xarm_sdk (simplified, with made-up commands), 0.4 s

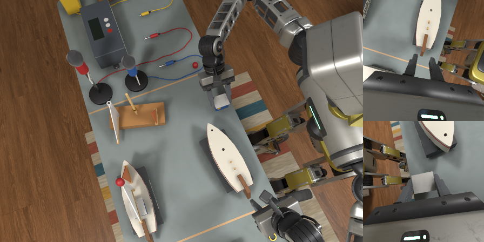R 325 -182 64, -5 57 -82, 100 9 0, 51. L 324 176 157, 12 -49 -86, -97 -23 -1, 30. Base. Camera 513 203 1034, -4 -34 -94, -97 25 -5
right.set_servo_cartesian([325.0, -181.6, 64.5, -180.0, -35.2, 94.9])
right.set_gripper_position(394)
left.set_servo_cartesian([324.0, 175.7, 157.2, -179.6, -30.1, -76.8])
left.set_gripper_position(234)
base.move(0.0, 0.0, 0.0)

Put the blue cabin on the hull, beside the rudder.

right.set_servo_cartesian([329.1, -164.7, 113.0, -180.1, -35.1, 82.7])
right.set_gripper_position(317)
left.set_servo_cartesian([324.0, 175.8, 157.2, -179.6, -30.1, -76.8])
